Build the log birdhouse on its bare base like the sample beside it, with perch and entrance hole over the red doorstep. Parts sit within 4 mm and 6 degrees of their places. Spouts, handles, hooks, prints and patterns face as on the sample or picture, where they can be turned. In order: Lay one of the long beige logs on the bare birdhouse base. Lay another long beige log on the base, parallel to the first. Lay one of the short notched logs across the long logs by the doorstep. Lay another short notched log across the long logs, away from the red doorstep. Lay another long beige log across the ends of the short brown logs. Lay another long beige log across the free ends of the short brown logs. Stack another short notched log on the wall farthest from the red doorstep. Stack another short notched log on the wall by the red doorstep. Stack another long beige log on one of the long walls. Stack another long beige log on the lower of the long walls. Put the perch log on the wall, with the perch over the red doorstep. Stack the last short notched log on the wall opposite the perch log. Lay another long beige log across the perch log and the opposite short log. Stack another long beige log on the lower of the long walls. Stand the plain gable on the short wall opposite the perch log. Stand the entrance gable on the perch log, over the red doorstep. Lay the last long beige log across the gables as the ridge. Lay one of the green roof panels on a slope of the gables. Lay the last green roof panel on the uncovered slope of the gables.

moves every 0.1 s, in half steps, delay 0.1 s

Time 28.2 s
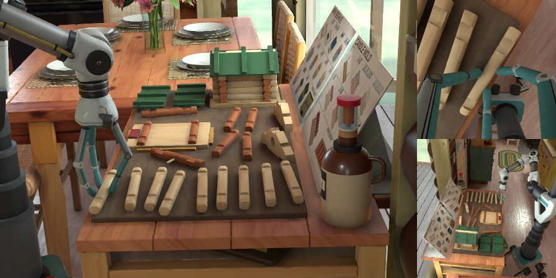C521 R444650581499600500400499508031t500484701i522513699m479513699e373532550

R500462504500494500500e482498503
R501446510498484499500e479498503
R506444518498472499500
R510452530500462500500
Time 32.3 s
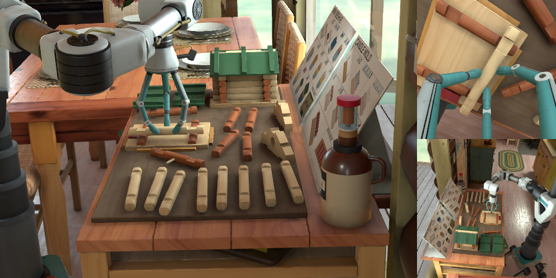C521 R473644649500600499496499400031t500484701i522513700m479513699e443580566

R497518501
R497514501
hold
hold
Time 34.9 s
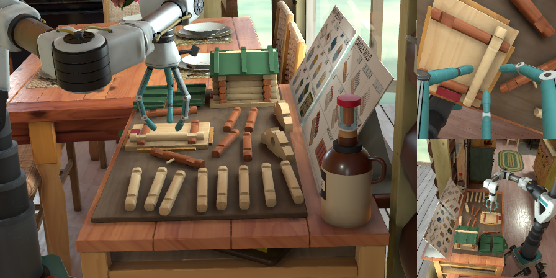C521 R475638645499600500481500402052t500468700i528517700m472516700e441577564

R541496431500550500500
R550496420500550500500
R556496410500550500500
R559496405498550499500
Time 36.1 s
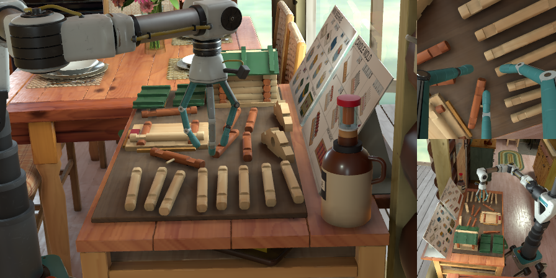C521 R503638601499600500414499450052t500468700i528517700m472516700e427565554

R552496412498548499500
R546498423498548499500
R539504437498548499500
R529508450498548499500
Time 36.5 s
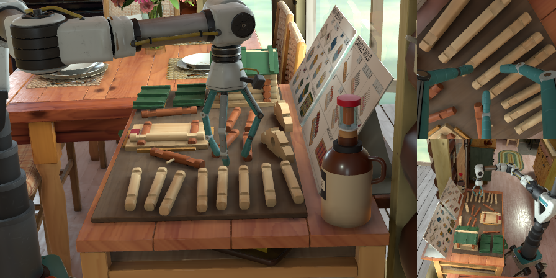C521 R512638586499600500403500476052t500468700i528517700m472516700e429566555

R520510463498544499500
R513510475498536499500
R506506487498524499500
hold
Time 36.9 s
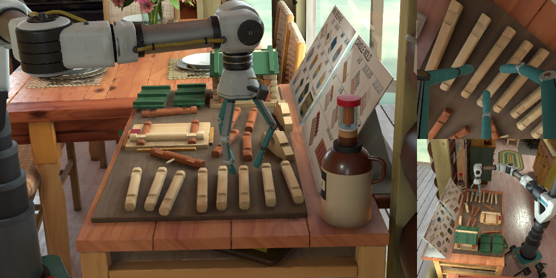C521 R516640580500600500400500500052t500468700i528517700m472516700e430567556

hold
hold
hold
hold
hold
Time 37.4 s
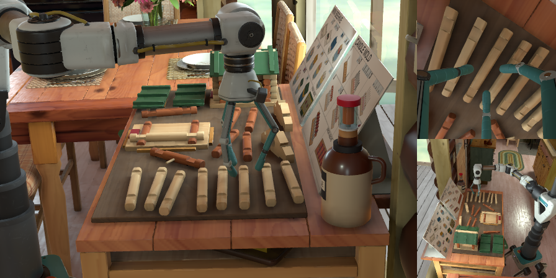C521 R516640580500600499400500503052t500468700i528517700m472516700e430568556

R498496503
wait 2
R496512502501500498500t500502499i498499499m502499499
R494528501t500507498i493496498m507496498
R496540500t500503500i498499500m502499500
R496542500t500502500i497498500m503498500
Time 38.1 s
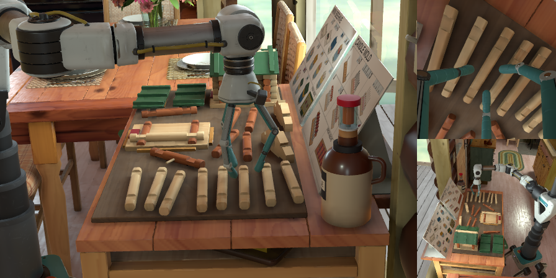C521 R516643580500600500400500503044t500472698i524514698m476514698e429568556

R497536501t500498501i502501501m498501501
R497526501
hold
R497506501
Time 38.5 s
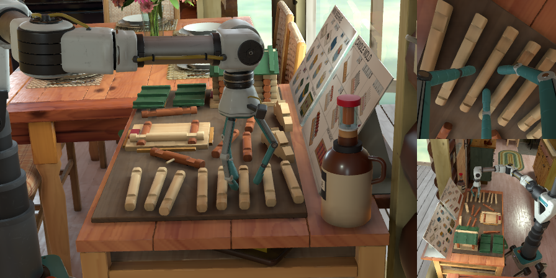C521 R516649580500600500400500503045t500471699i525515699m475514699e430568556

hold
hold
hold
Rt500504501i496497500m504498500
Rt500503501
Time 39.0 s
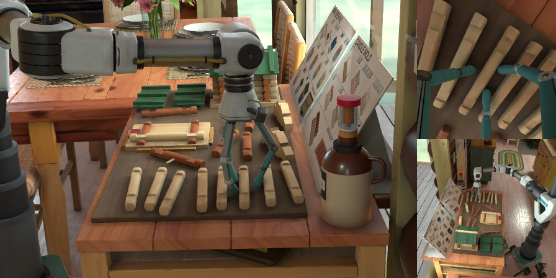C521 R516650580500600500400500503046t500471699i525515699m475515699e430568556

R496496502t500503501
Rt500503501
Rt500504501
Rt500505500
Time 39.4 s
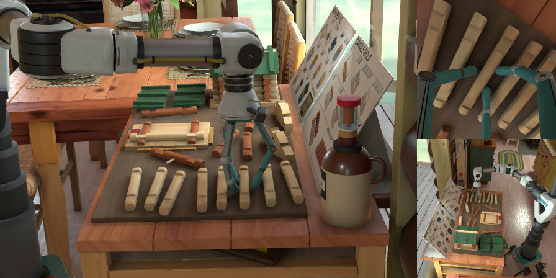C521 R516650580500600500400500503037t500475701i522512699m478513699e429568556

Rt500506500
Rt500506499
Rt500506499
Rt500506499
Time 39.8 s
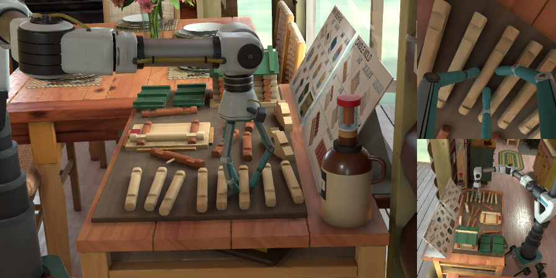C521 R516650580500600500400500503033t500481701i522512699m479513699e429568556

Ri499499501m501498501
Rt500505500m501497501
Rt500505500i498497500m501495500
Rt500506499i498496499m501494499
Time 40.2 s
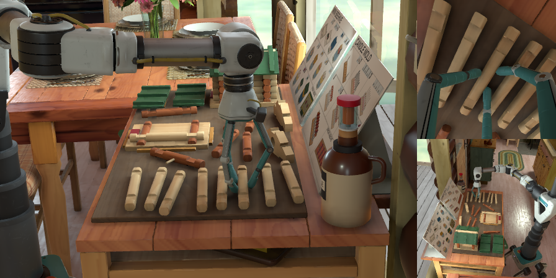C521 R516650580500600500400500503032t500483701i521513700m479514700e429568556

R497492501t500508498i498495498m501493498
R497480501
R497460505500494500500
R493442512500486500500
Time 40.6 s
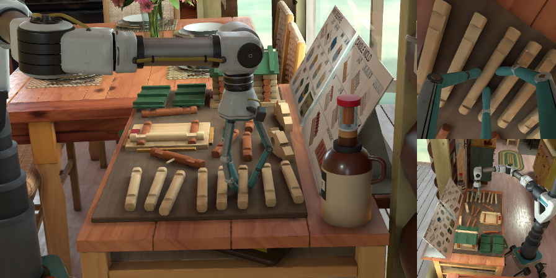C521 R516648580500600500400500503031t500483702i521513699m478512700e429568555

R487434525500474500500
R480436539500464500500
R471450558500456500500
R461470577500454500500
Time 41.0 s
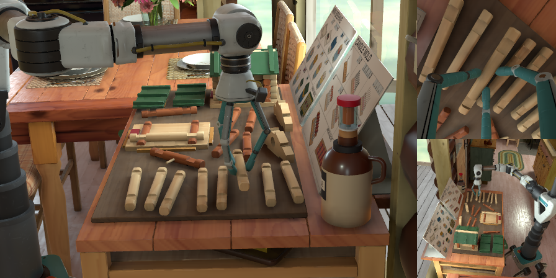C521 R514639584500600500401500488031t500483702i521513699m478512699e429566555

R454484596500452500500
R447492611500452500500
R443496622502452501500
R441498626502452501500
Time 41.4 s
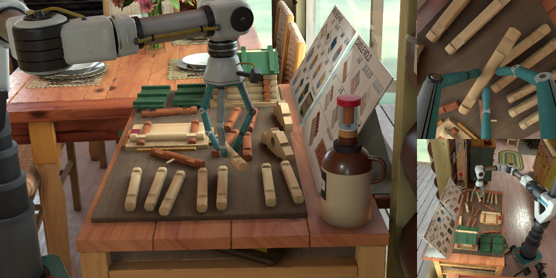C521 R507636600501600500408501461031t500483702i521513699m478512699e429567556

R440498627502452501500
R439496629502452501500e536524522
R439496629500452500500
R439496629500452500500
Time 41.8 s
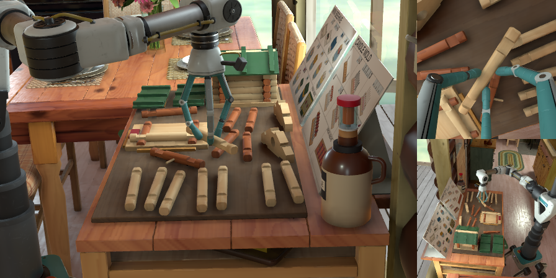C521 R498636621500600500422501437031t500483702i521513699m478512699e435571559

R440498627500452500500
R440498627502452501500
R440498627501452503500
R440496627501452503500
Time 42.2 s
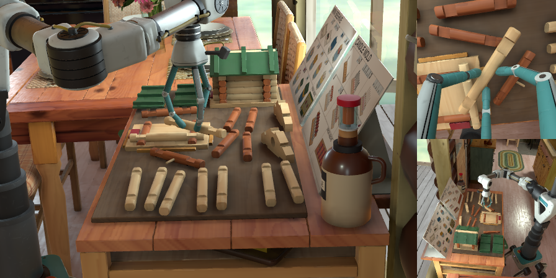C521 R488636642500600500442500418031t500483702i521513699m478512699e445579567

R442498624500452500500e566538572
R445500614500452500500
R453506598500452500500
R459514581502452501500
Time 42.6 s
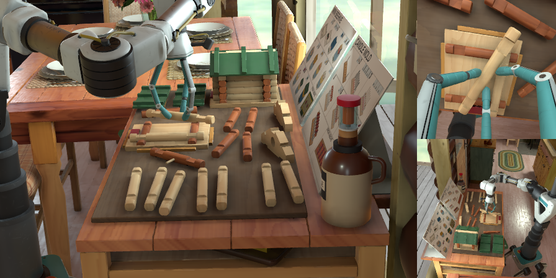C521 R479637662500600500467500406031t500483702i521513699m478512699e456585581

R471522562502456501500
R478522543502462501500
R486518527500472500500
hold
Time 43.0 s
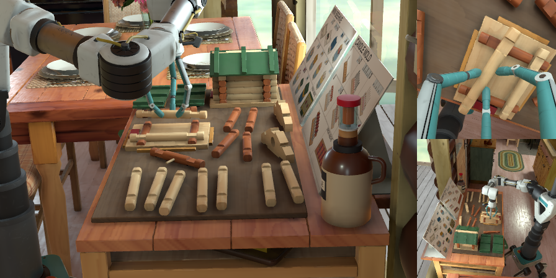C521 R475640671499600500491500400031t500483702i521513699m478512699e460589587

R493502507501492498500
hold
R497498501
hold
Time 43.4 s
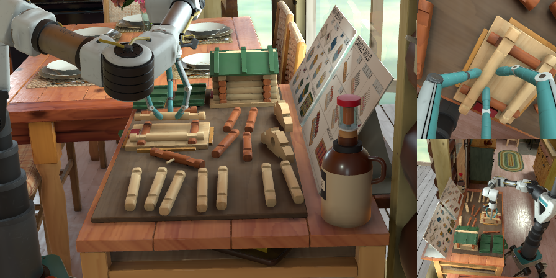C521 R474641673500600501496501400031t500483702i521513699m478512699e460589587

hold
R499506502499498502500
R500514500499494502500
R500520500
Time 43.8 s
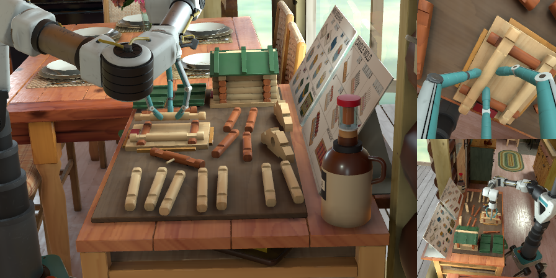C521 R474642672499600500497500400031t500483702i521513699m478512699e460590587

R498522499
R497520501
R496516502
hold
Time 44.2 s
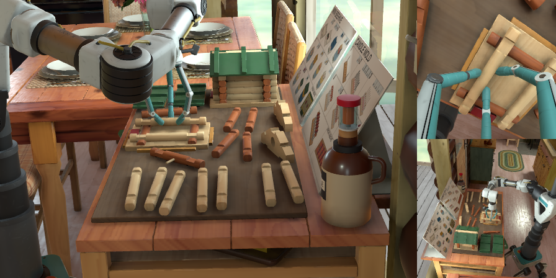C521 R474646672499600500499500400031t500483702i521513699m478512699e459591587

hold
R497500501t500509497i501499500m501500500
Rt500510497i501498501
Ri502497501m502500500
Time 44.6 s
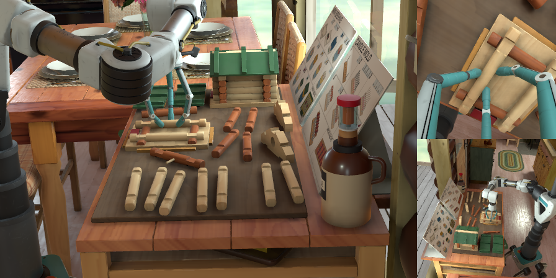C521 R474647672499600500499500400031t500484701i521514699m478513700e459591587

Rt500510497i501494501m502498500
Rt500505499i501497500m501499500
Rt500499500i500500499m500499500
Ri501501499m499500500
Rt500498500i502501500m498501500
R497490501t500498500i503501500m497501500
R497476501t500498500i503502500m497502500
R497460505t500489499i507503500m493503500
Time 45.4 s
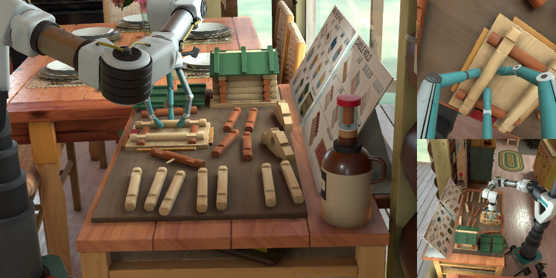C521 R474646672499600500499500400037t500481702i523516700m477515700e459591587

R496444514498498499500t500485498i510504500m490505499e518470513
R495444535498496499500i507502500m493503499e530460528
R494454560498492499500t500495499i503500500m498500500e541456547
R489472590500490500500i499499500m502498500e550464576
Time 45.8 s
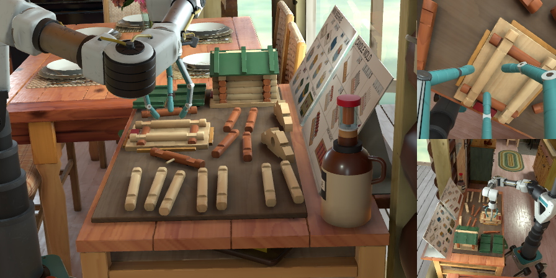C521 R474638675499600500500500400059t500467700i532519700m468519699e464585592

R486488616500486500500i497498500m503498500e555474600
R486502628498484499500i496498500m503498500e553486615
R486514625498484499500e545482613
R488522606500488500500e532488593
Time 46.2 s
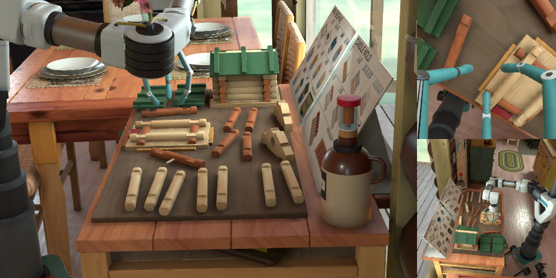C521 R472637693499600499508499400054t500467700i529517700m471517699e473582610

R489524578501492498500
R494520548
hold
hold
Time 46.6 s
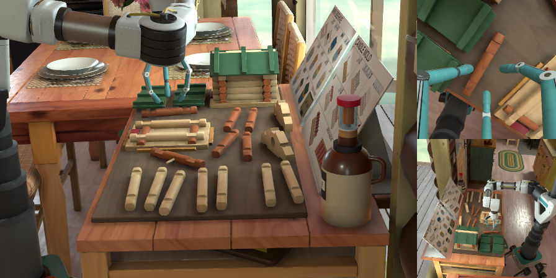C521 R471641706500600499512499401053t500467700i528517700m472516700e476581620

hold
R496498502500498500500
hold
hold
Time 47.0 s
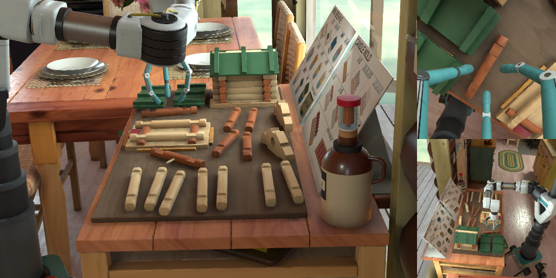C521 R471641707500600499513499401053t500467700i528517700m472516700e476581620

R497512501503500499500t500503500i498498500m502499500
R497526501t500504499i496497499m504497499
R497538501t500508498i490494497m510494497
R497540501t500501500i498499500m502499500
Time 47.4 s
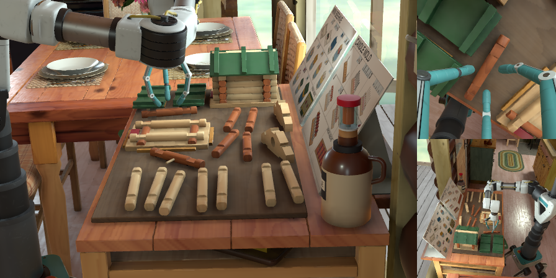C521 R471645707500600500513500401043t500471699i524513698m476514698e476583619

R497534501t500505499i494497499m506497499
R497526501t500497501i504503502m496503502
Rm497502501
hold
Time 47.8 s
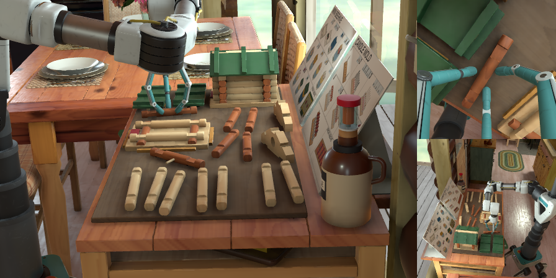C521 R471650707500600500513500401042t500472699i523514699m476514699e475585618

Ri502501500
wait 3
Rt500504501i496497500m504498500
Rt500503501
Rt500503501
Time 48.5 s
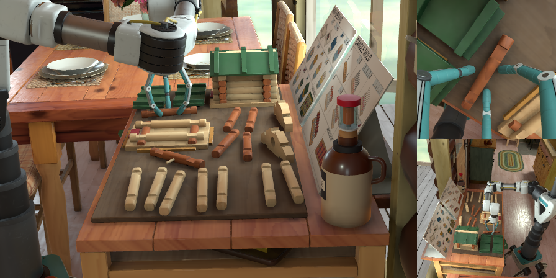C521 R471650707500600500513500401042t500472700i524513699m477514699e475586618

Rt500503501m501499500
Rt500503501
Rt500504501
Rt500505500
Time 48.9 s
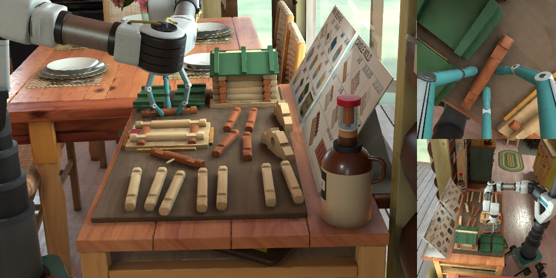C521 R471650707500600500513500401036t500476701i521512699m479512699e475586618

Rt500506500
Rt500506499
Rt500506499
Rt500507499
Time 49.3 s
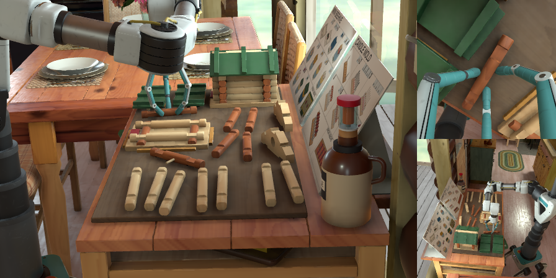C521 R471650707500600500513500401032t500482701i521513699m479513699e475586618

Rm500498500
Rt500507499i499498500m501497500
Rt500508498i499496500m501495500
Rt500509498i499495500m501493500
